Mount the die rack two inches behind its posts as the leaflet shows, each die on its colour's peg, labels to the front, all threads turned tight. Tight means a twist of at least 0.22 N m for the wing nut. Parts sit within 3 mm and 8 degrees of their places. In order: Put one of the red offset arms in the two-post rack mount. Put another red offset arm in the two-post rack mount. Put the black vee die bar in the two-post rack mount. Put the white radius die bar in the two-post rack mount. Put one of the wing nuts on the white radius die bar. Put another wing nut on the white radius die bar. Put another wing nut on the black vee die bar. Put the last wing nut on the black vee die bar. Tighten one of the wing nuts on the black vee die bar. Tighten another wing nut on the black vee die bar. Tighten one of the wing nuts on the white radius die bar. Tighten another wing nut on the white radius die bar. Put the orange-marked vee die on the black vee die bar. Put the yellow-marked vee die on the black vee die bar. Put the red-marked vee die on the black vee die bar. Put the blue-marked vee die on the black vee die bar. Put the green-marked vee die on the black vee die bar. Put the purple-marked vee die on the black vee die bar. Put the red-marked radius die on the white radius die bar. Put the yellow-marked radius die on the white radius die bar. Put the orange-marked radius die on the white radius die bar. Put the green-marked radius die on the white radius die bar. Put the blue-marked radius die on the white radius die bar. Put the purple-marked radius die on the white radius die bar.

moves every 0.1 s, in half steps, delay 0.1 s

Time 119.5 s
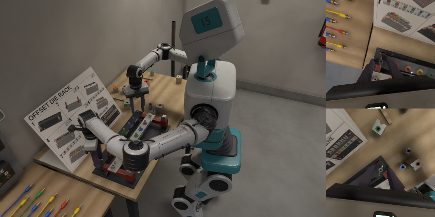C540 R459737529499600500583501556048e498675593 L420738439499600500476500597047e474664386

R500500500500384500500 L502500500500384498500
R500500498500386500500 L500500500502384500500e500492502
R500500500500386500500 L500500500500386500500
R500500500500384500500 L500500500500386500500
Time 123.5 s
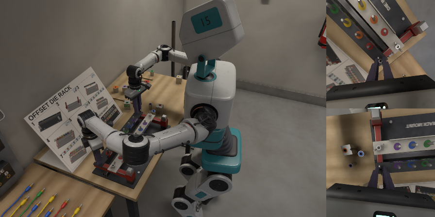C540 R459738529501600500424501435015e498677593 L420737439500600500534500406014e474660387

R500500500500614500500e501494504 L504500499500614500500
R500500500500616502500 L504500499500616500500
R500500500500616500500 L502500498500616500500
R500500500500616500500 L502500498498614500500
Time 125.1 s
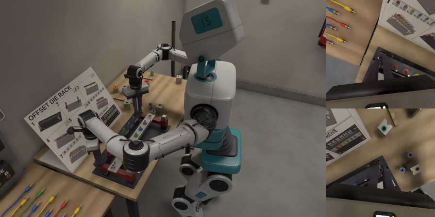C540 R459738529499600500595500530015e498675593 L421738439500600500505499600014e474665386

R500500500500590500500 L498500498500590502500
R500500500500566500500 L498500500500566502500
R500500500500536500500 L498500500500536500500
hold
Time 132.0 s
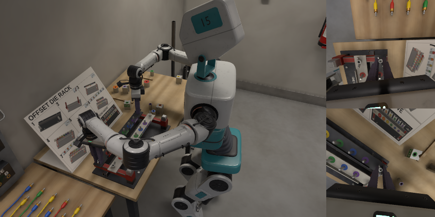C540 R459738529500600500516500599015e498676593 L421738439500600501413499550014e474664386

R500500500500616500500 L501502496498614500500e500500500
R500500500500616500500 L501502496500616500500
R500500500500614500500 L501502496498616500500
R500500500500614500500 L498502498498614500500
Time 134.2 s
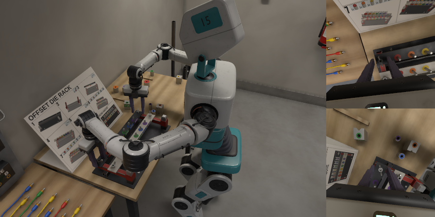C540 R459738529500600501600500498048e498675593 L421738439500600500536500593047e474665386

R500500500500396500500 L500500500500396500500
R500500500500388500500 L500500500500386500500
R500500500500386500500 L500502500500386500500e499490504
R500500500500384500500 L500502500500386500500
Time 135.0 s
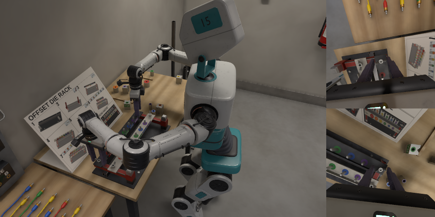C540 R459738529500600500497500600048e498676593 L421738439500600500405500532047e474664386

R498500500500386500500 L500500500500386500500
R500500500500384500500 L498500500500386500500
R502500500498384500500 L500500500500384500500e502494500
R500500500498386500500 L500500500500384500500
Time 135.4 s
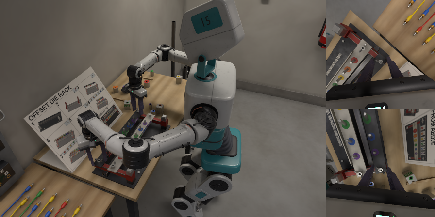C540 R459738529500600500421500561048e498676593 L420738439500600500415500447047e474663387

R500500500500386500500 L500500500500386500500
R500500500500384500500 L500500500500386500500e502492500
R500500500500384500500 L500500500500386500500
R500500500500386500500 L500500502500386500500
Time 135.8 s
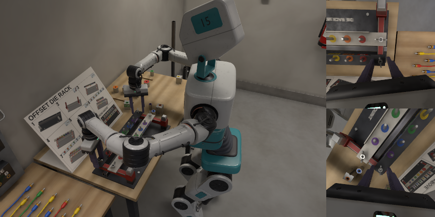C540 R459738529501600500406501466048e498677593 L421738439500600500498500400047e474661387

R500500500500386500500e498494498 L500500500500384500500e502488502
R500500500500386500500 L500500498500384500500
R500500500500386502500 L500498500498386500500
R500500500500384500500 L500500500498386500500
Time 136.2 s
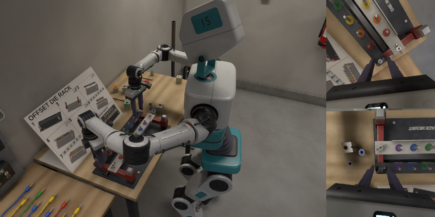C540 R459738529501600500456500410048e498676593 L421738439500600500569500428047e474659387

R500500500502384500500 L500500500500386500500e502488502
R500500500500386500500 L500500500500386500500
R500500500500390500500 L500500500500388500500
R500500500500410500500 L500500500500410500500
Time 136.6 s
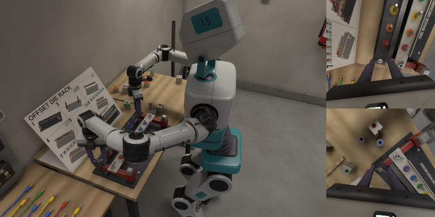C540 R459738529500600500550500414048e498677593 L421738439500600500598500517047e474657388

R500500500500436500460 L500500500500436500460
R500500500500466500460 L500500500500466500460
R500500500500490500460 L500500500500490500460
hold
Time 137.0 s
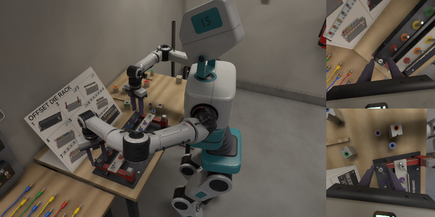C540 R459738529500600500574500433037e498677593 L420738439500600500589500546047e474656388

R500500502502500500490 L500500500500500500461
R500500500502500500493
R500500500500504500493 L500500500500504500500
R500500500500524500493 L500500500500526500500
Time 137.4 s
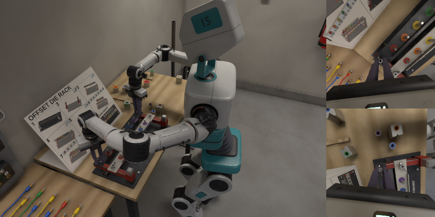C540 R459738529500600501574500433015e498677593 L421738439500600500589500546014e474656388

R500500500500552500500 L500500500500552500500
R500500500500580500484 L500500500500580500500e500502500
R500500500500604500500 L500500502500602500500
R500500500500614500500 L502500502500612500500
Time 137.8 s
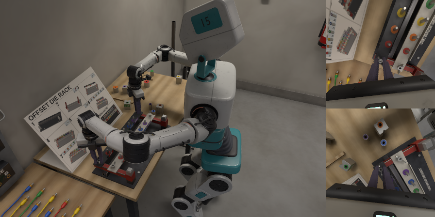C540 R459738529500600501524500403015e498677593 L420738439500600500599500489014e474658388

R500500500500614500500e501496504 L502500500500616500500
R500500500500614500500 L502500500500616500500
R500500500500616500500 L504500501500614500500
R500500500500616500500 L504500501500614500500e500504498
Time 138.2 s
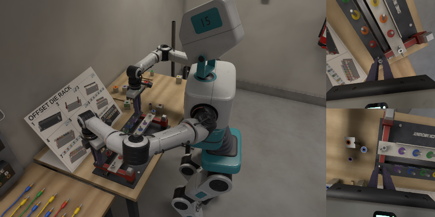C540 R459738529501600500449501414015e498677593 L420738439500600500563500423014e474659387

R500500500500614500500 L504500501500616500500
R500500500500614500500 L504500499500616498500
R500500500500616500500 L504500499498616498500
R500500500500616500500 L504500499498616500500e503502496
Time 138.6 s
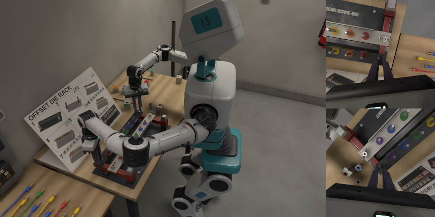C540 R459738529501600500400501496015e498677593 L420738439500600500469500405014e474661387

R500500500500616500500 L505500497500614500500
R500500500500614500500e500494502 L505500497498614498500
R500500500500614500500 L503500496498616500500
R500502500500616500500 L503500496498616500500
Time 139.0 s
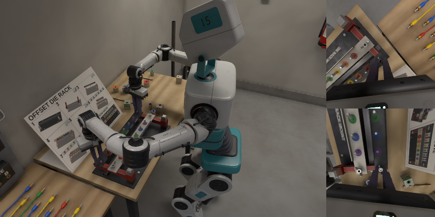C540 R459738529500600499433500575015e498676593 L420738439499600501407500464014e474662386

R498502500500616500500 L501500496498614500500
R498502500500614500500 L501500496498614500500e500504500
R498502500500614500500e500494500 L501500496498614500500e500502500
R498502500500616500500 L499500496498614500500
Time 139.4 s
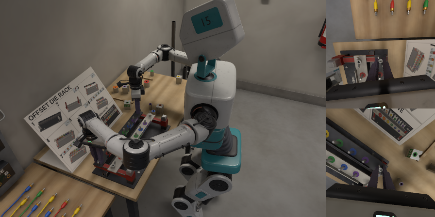C540 R459738529500600500515500599015e498676593 L421738439500600501413500549014e474664386

R498502500500616500500 L499500496498616500500
R498502500500616500500 L499500496498616500500e502500498
R500502500500616500500 L498500498500614500500
R500502500500614500500 L498500498500614502500
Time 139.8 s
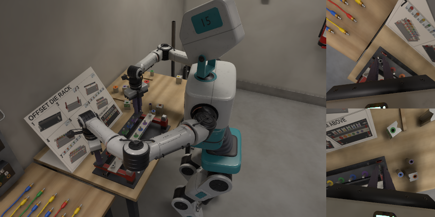C540 R459738529500600500581500559015e498675593 L421738439500600500473500596014e474665386

R500502500500610500500 L498500498500610502500
R500502500500590500500 L498500500500590500500
R500500500500564500500 L498500500500566500500e500494502
R500500500500536500500 L498500500500536502500
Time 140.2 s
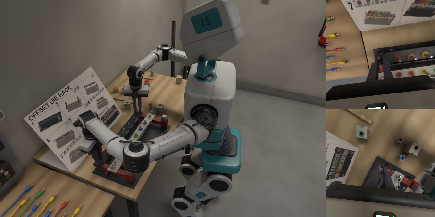C540 R459738529500600500599500484015e498676593 L421738439500600500550500587014e474666386

hold
hold
R500500500500500500533 L498500500500500500534
hold
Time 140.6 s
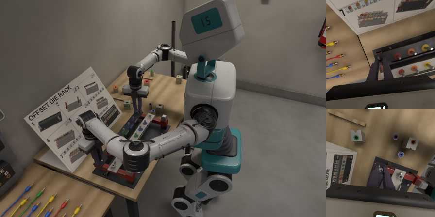C540 R459738529500600500598500478015e498676593 L421738439500600500554500584014e474665386

hold
hold
hold
hold
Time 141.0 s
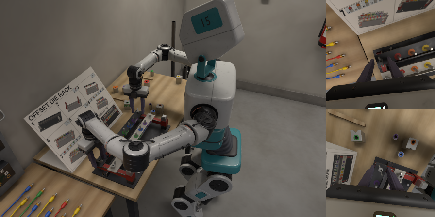C540 R459738529500600500598500479048e498676593 L421738439500600500554500584048e474665386

R500500500500498500500 L500500500500496500500
R500500500500488500500 L500500500500474500500
R500500500500476500500 L500500500500448500500
R500500500500464500500 L500500500500420500500
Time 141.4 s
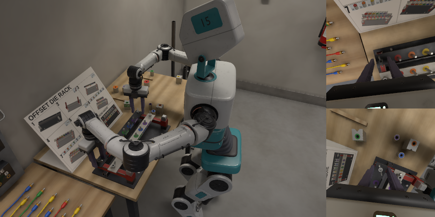C540 R459738529500600500599500488048e498676593 L420738439500600500536500593048e474665386

R500500500500454500500 L500502500500398500500
R500500500500448500500 L500502500500388500500
R500500500500448500500 L500500500500384500500e500492502
R500500500500448500500 L500500500500384500500
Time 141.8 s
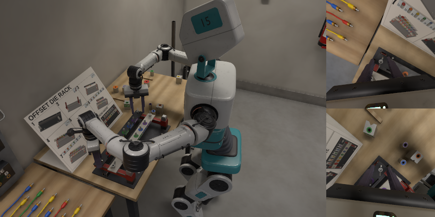C540 R459738529500600500598500521048e498676593 L420739439500600500465500594048e474665386

R500502500500448500500 L502498500500386500500
R498502500500450500500 L502500500500386500500e500494502
R498500500500450500500 L500500500500386500500
R500498500500448500500 L498500502500386500500
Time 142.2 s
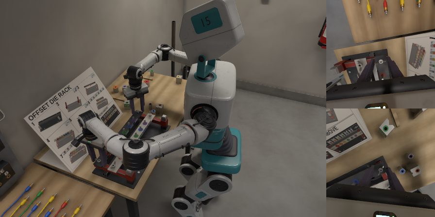C540 R459738529500600500579500561048e498676593 L421738439500600500402500522048e474663386

R500500500500448500500 L500500500500384500500e502492500
R500500500500448500500 L500500500500384500500
R500500500500448500500 L500498502500386502500
R500500500500448500500 L500500500500386500500e502492500
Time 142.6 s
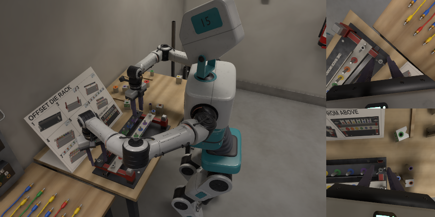C540 R459738529500600500548500588048e498676593 L421738439500600500421500438048e474662387

R500500500500448500500 L500500498502386500500
R500500500500450500500 L500500500500386500500
R500500500500450500500 L500500500500384500500
R500500500498448500500 L500500500500384500500e502488502
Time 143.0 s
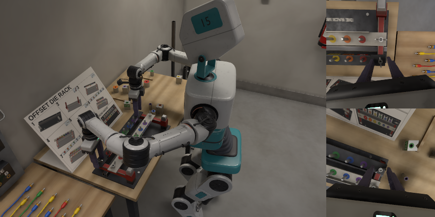C540 R459738529500600500510500599048e498676593 L421738439500600500498500400048e474661387

R500500500498448500500 L500500500500386500500
R500500500500448502500 L500500500500386500500
R500500500500448502500 L500500500498386500500
R500500500500450500500e500494500 L500500500498386500500
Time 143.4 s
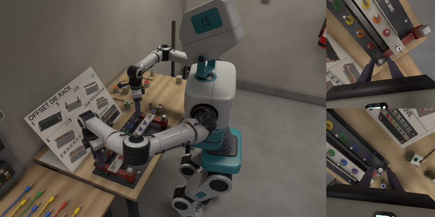C540 R459738529499600499470501595048e499677594 L421738439500600500576500435048e474659387

R500500500500450500500 L500500500500384500500
R500500500500448500500 L500500500500384500500e502490502
R500500500500450500500 L500500500500390500500
R500500500500460500500 L500498502500410500500
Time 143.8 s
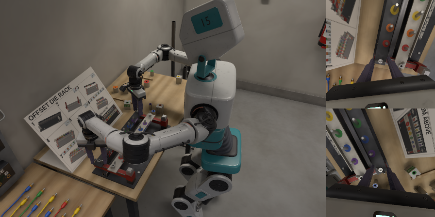C540 R459738529500600499439501580048e499676594 L421738439500600500600500507048e474658388

R500500500500472500460 L500500500500436500460
R500500500500484500460 L500500500500466500460
R500500500500496500460 L500500500500490500460
R500500500500500500460
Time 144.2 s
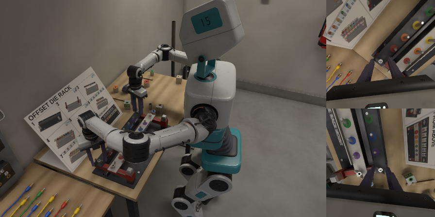C540 R459738529500600499426501567020e499676593 L421738439500600500589500546047e474657388

L500500500500500500460
L498500500500500500475
hold
hold
R500500500500502500500 L500500500500504500500
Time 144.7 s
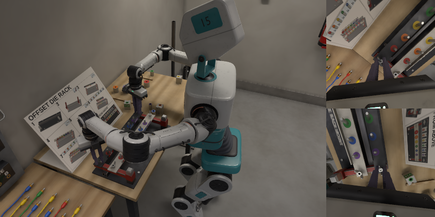C540 R459738529500600499426501567015e498676593 L421738439500600500589500546014e474657388

R500500500500512500500 L500500500500524500500e500496502
R500500500500524500500 L500500500500548500500
R500500500500538500500 L500500500500576500500
R500500500500550500500 L500500500500598500500
